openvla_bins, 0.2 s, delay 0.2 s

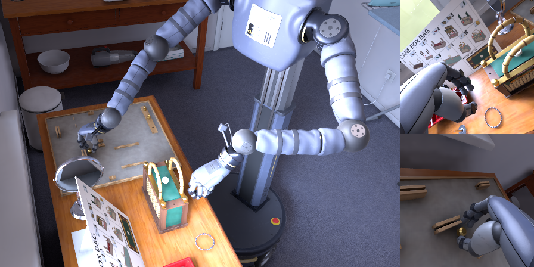R -436 58 1639, -9 74 67, -88 -37 29, 23, tips 15 28 124, 24 65 125, 6 66 125, -10 40 66, -21 39 59. L 7 180 1281, -9 74 66, 92 -20 35, 21, tips 15 -29 124, 24 -65 125, 6 -64 125, -10 -41 66, -22 -39 59. Base. Camera 1202, 9 -74 -67

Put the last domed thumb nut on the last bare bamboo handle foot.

128 129 127 128 128 128 62 128 128 128 128 128 128 128 128 128 128 128 128 128 128 128 128 128 128 128 128 128 55 128 128 128 128 128 128 128 128 128 128 128 128 128 128 128 128 128 128
